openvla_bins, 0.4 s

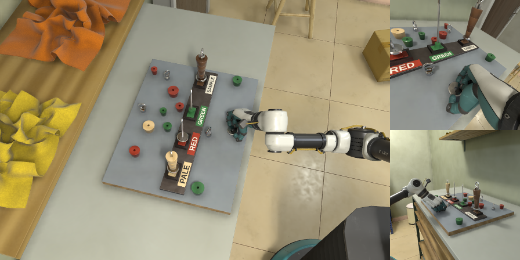R 131 5 1331, -35 59 73, -36 -80 48, 22, tips 17 20 106, 17 71 108, 6 44 74, -10 40 66, -22 39 59. Base. Camera 1162, 0 -52 -86

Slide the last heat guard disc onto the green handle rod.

126 121 118 128 128 128 15 128 131 128 129 126 127 128 128 124 128 128 125 129 128 125 128 128 128
